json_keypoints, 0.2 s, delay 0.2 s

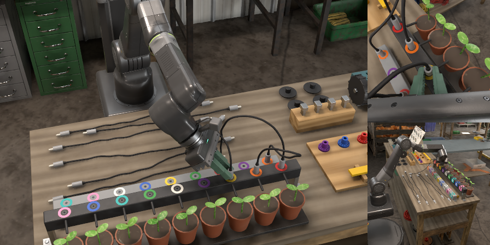R 738 129 125, 34 58 -74, 86 -51 0, 13. Base. Camera 1504 -178 1056, -71 18 -68, 26 97 -1
{"arm": {"points": [696.9, 59.5, 214.4, 723.4, 137.4, 125.4, 752.0, 120.7, 125.5]}, "base": [0.0, 0.0, 0.000]}

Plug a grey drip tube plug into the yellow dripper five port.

{"arm": {"points": [697.1, 59.9, 216.5, 716.1, 142.0, 127.5, 759.4, 116.7, 127.5]}, "base": [-0.1, -0.1, 0.000]}
